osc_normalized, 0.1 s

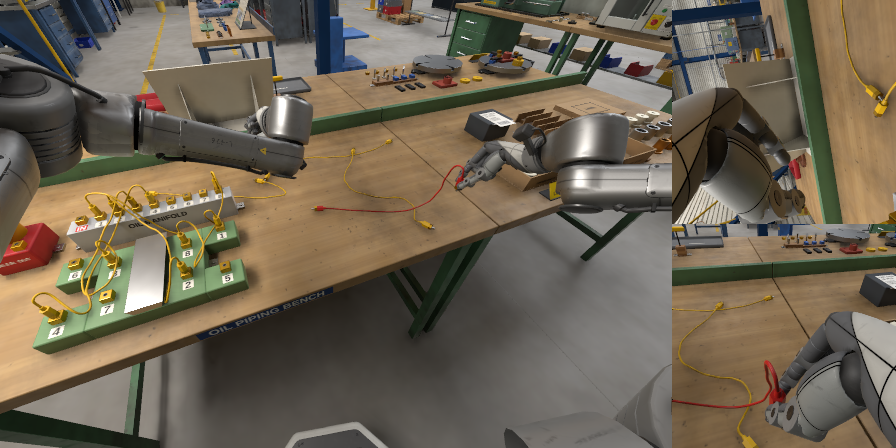R 584 -380 162, 18 48 -86, 94 -35 0, 2, tips 16 37 134, 17 62 136, 7 49 68, -11 47 60. L 773 119 198, 28 81 -51, -95 32 0, 16, tips 15 -28 134, 17 -73 135, 7 -47 80, -11 -43 71. Base. Head -9 46. Camera 135 -14 536, 69 -10 -72, -15 -99 0

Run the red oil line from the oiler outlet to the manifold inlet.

[0.021, 0.012, -0.009, 0.000, 0.000, 0.000, 1.00, 0.000, 0.000, 0.000, 0.000, 0.000, 0.000, 0.000, 0.000, 0.000, 0.000, 0.000, 0.000, -0.025, -0.089, -0.091, 0.000, 0.000, 0.000, 0.70, 0.000, 0.000, 0.000, 0.000, 0.000, 0.000, 0.000, 0.000, 0.000, 0.000, 0.000, 0.000, 0.000, 0.000, 0.000, 0.000, 0.000]
